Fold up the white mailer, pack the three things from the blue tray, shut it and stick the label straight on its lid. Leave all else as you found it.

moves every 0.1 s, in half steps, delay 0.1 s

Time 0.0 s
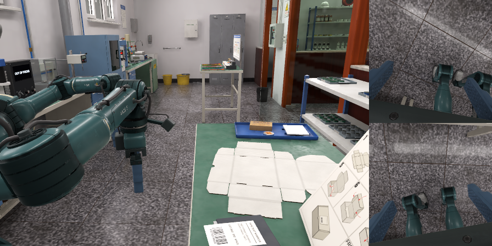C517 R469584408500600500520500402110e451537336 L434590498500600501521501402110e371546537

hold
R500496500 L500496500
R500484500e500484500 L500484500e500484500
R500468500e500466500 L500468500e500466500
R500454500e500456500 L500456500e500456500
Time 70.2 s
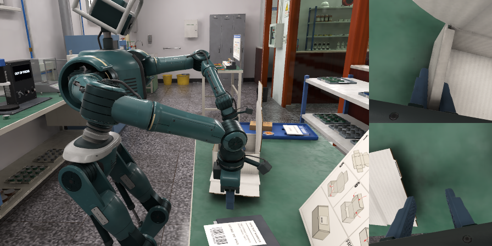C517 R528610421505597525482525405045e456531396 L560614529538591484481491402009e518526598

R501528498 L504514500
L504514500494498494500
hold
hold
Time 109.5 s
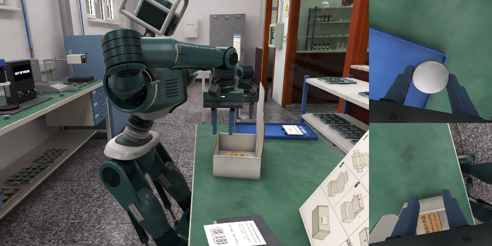C517 R526568447500600500402500518035e468505400 L566593572501600500400501505051e538527641

L452484426499516502500
L465490415499510502500
L477494408499506502500
L485496402e566474400
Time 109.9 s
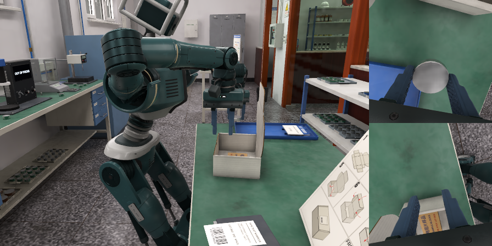C517 R526568447500600500402500518035e468505400 L555589555501600500402501518051e550522629

L489496399e558476390
L491498400500500500500e548480391
L491502400
L492514413
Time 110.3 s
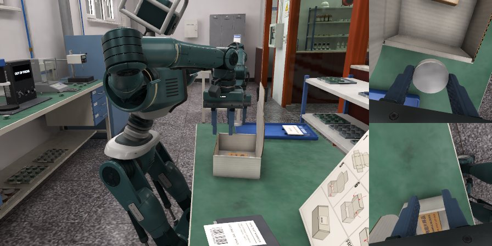C517 R526568447500600500402500518035e468505400 L553588534500600501402500519051e563517606

L495532431
L499558460
L500580481
L501590494e507544476
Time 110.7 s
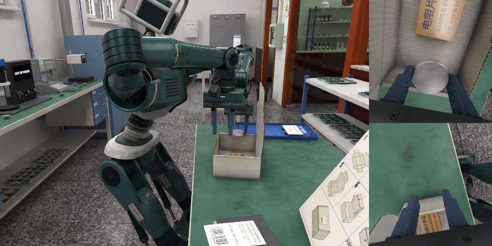C517 R526568447500600500402500518035e468505400 L551598518500600501402500519051e568523588

L501588498e506542483
L503566499e504534490
L502544501498500499517
L500522500
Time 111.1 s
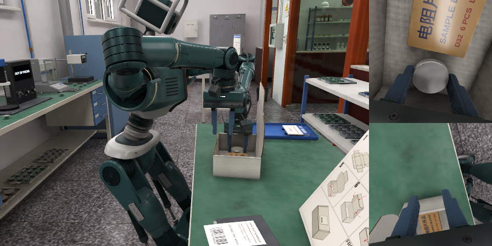C517 R526568447500600500402500518035e468504400 L552613518500600500402500519051e569530585

hold
hold
hold
hold
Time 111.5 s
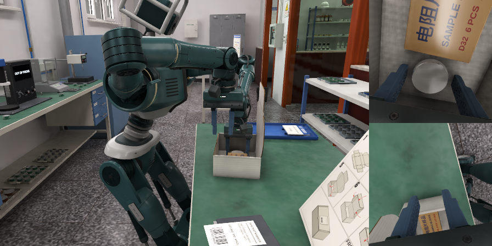C517 R526568447500600500402500518035e468505400 L552616518501600500402501519068e569532585

hold
L500446500
L501396503
L500382512e489432533
L499396528501500503540
